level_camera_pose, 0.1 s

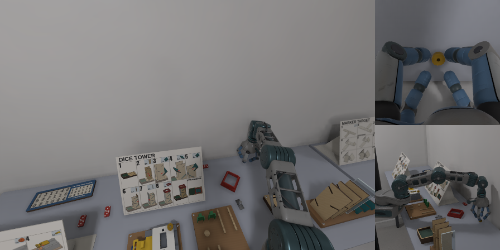R 396 734 642, 0 100 0, -83 0 56, 38, tips 0 -28 157, 28 0 157, 0 29 157, -29 0 157. Base. Camera 778, 0 58 81, 100 0 0
R599684411500600500417500556038t500500500i500500500m500500500r500500500 B500500500

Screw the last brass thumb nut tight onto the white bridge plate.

R599684411501600500418501557038r500500499
